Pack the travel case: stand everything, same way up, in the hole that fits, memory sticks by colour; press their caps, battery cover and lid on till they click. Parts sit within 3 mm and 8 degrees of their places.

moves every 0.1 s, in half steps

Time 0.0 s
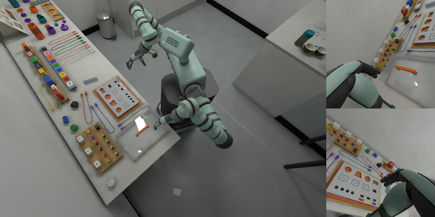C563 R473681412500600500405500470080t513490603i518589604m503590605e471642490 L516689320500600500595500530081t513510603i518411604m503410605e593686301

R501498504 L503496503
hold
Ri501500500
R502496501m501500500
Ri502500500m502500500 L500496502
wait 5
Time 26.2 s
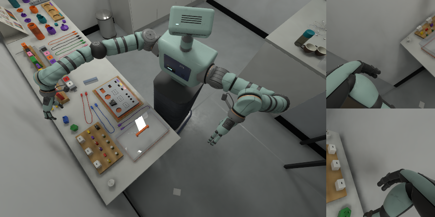C563 R372691335501600500467500406057t512504605i520574606m505574606e423653415 L571658300500600500559500581081t513510603i518411604m503410605e649648336

hold
hold
R504500501
hold
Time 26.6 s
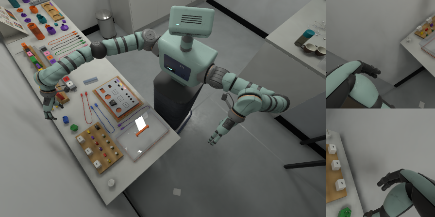C563 R373691335500600500467500406057t512504605i520574606m505574606e423653415 L571658300500600500559500581081t513510603i518411604m503410605e649648336

hold
R503496503
hold
R503498503 L500498502
R501510504e497522497 L500508502e497512495
R500528502e491552498 L500524500e493534489
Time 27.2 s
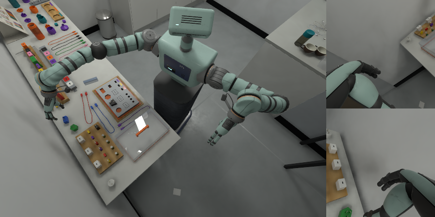C563 R373693335500600500467500406057t512504605i520574606m505574606e423655415 L571660300500600500559500581081t513510603i518411604m503410605e649649336

R500546500e485570499 L498540499502500500500e492548485
R500552500e484574502 L498548499e493554489
R500540502500500500500e486562501 L498540500e493550489
R501528504e488550501 L501530504e493542489
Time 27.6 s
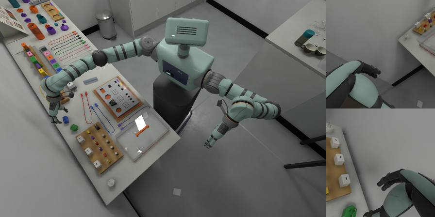C563 R372704335501600501467501406057t512504605i520574606m505574606e420670416 L570670299500600501559499581081t513510603i518411604m503410605e648661333

R503526505e487548499 L503526505e494540491
R503524503e487546499 L503526505e494538491
R501526504e487550499 L501528504e494540491
R502526501e487554499 L501528504e494542491
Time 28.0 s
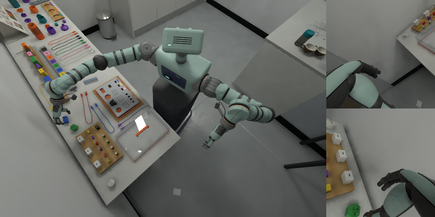C563 R373710335500600500467500406057t512504605i520574606m505574606e417681418 L571677300500600501559499581081t513510603i518411604m503410605e647670331

R503516503e485552499 L503520503498500500500e491540490
R503500505498500500500e489534498 L503504505e492524492
R503490505e497512497
hold
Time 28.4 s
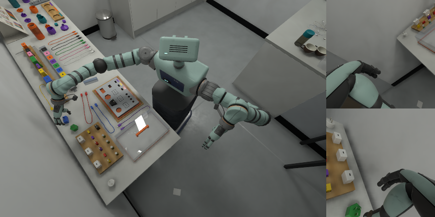C563 R373711335500600500467500406057t512504605i520574606m505574606e414688419 L571678300500600500559500581081t513510603i518411604m503410605e646676330

hold
hold
hold
Re505512486
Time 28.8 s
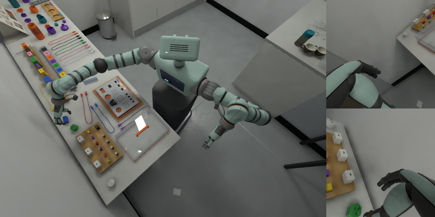C563 R373711335500600500467500406057t512504605i520574606m505574606e414688418 L571678300500600500559500581081t513510603i518411604m503410605e646676330

Re508524480
Re509526477
Re509524477
R500498502
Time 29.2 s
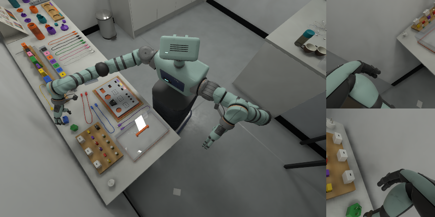C563 R373711335500600499467500406057t512504605i520574606m505574606e416694415 L571678300500600500559500581081t513510603i518411604m503410605e646676330

hold
hold
hold
R494526499t500495500i500505500m500505500
R485560495
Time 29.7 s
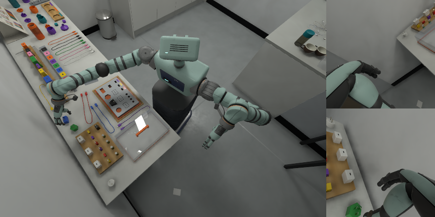C563 R372714335500600500467500406058t512504605i520575606m505575606e416695414 L571678300500600500559500581081t513510603i518411604m503410605e646676330

R477586491
R475598489500498502500
R480584494
R489562498
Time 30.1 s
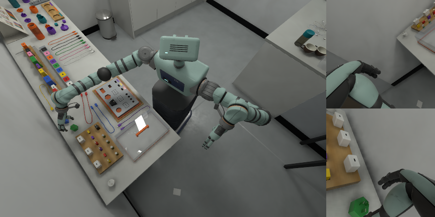C563 R367733333500600500468500405066t512500605i520579606m505579606e419701411 L571678300500600500559500581081t513510603i518411604m503410605e646676330

R496532501
hold
R503498503500500500500
hold
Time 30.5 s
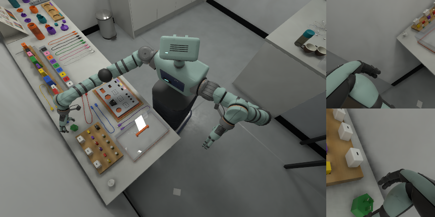C563 R366738333500600500468500405066t512500605i520579606m505579606e420702410 L571678300500600500559500581081t513510603i518411604m503410605e646676330

R502500501t500502500i500499500m500498500
R503508503500502500500t500504500i500496500m500495500
R502520508
R502532508500502498500t500504500i500496500m500495500
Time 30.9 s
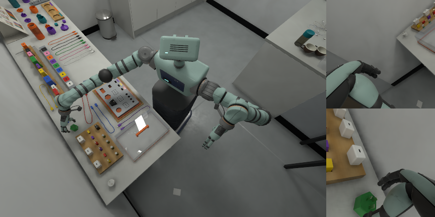C563 R366741333500600500467500406059t512503605i520575606m505574606e420704410 L571678300500600500559500581081t513510603i518411604m503410605e646676330

R501540506t500504500i500496500m500495500
R501534504t500504500m500495500
R503522503t500504500i500496500m500495500
R503508503t500504500i500496500m500495500
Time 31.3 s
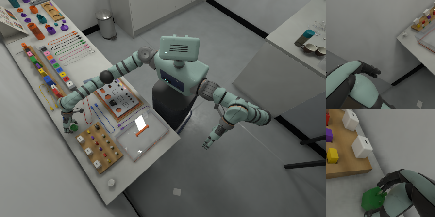C563 R366749333501600500467501406050t512507605i520571606m505569606e421707410 L571678300500600500559500581081t513510603i518411604m503410605e646676330

R503500503t500504500i500496500m500495500
Rt500504500i500496500m500494500
Rt500504500i500495500m500494500
Rt500504500i500495500m500494500
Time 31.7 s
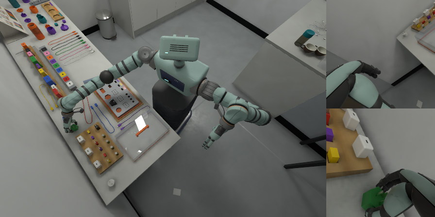C563 R367749333501600500467500406040t512511605i520566606m505562606e421707410 L571678300500600500559500581081t513510603i518411604m503410605e646676330

Rt500504500i500495500m500494500
Rt500499500i500494500m500500499
Ri500494500
hold
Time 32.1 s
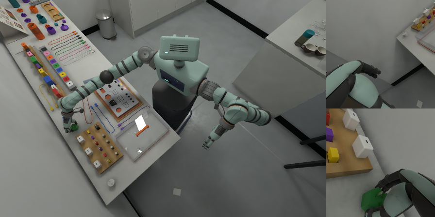C563 R367749333501600500467500406038t512510605i520560606m505561605e421707410 L571678300500600500559500581081t513510603i518411604m503410605e646676330

Rt501509499i499498499m500495499
R503494505t501517497i499495498m500492498
R512484516t502525495i499491497m500488497
R521472530t502529493i499487497m500486496
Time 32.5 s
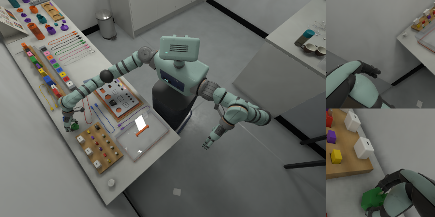C563 R368747335500600500467500406035t513513604i520560605m505560605e420708413 L571679300500600500559500581081t513510603i518411604m503410605e646676330

R537464551m500486495
R552464572i498486497m499485495
R564466588500498500500i498486496
R572468598
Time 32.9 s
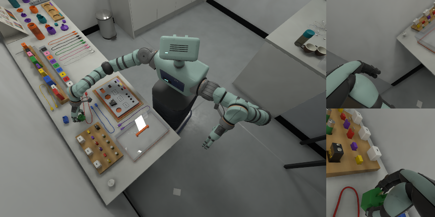C563 R380740351499600500467500406034t513512605i520559605m505559605e416713435 L571678300500600500559500581081t513510603i518411604m503410605e646676330

R578472603
R578474603
R578476603501498498500
R580478603e521464614
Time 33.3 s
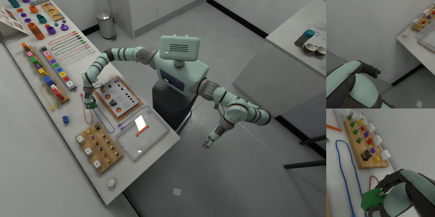C563 R397735373499600500468499405034t513512605i520559605m505559605e417709463 L571678300500600500559500581081t513510603i518411604m503410605e646676330

R580482604501498498500e532468612
R575490600e541476603
R560504578501498498500
R541514554
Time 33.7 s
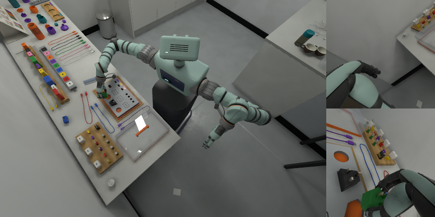C563 R412735392499600500469499405034t513512605i520559605m505559605e426705485 L571678300500600500559500581081t513510603i518411604m503410605e646676330

R521512528
hold
hold
hold
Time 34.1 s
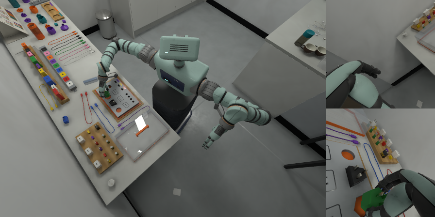C563 R413736394500600500469500405034t513512605i520559605m505559605e429706488 L571678300500600500559500581081t513510603i518411604m503410605e645676330

hold
hold
R500496502
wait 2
R500506502501500504500
R502516501502498508500
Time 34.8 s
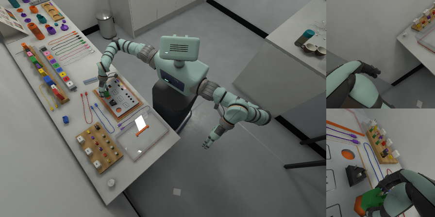C563 R413737394499600501469500405034t513512605i520559605m505559605e429706488 L571678300500600500559500581081t513510603i518411604m503410605e645676330

R502520501
R502520501500500502500
R500518502
R500514502
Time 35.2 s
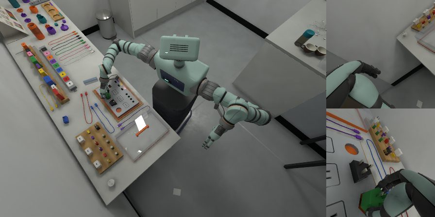C563 R413742394496600501469500405034t513512605i520559605m505559605e430709488 L571678300500600500559500581081t513510603i518411604m503410605e645676330

R500514502
R502514501
R502508501
hold
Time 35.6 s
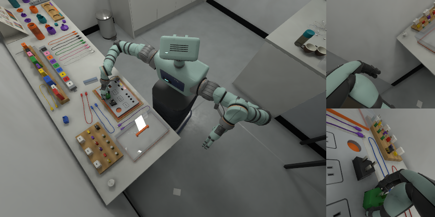C563 R413745394496600501469500405034t513512605i520559605m505559605e431711488 L571678300500600500559500581081t513510603i518411604m503410605e646676330

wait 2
Rt500515498i499494499m500493498
R500496502t500501500i500499500m500499500
R501494504t500499500i500501500m500501500
R501494506t500499500i500502500m500502500
R503494505t500499500i500502500m500502500
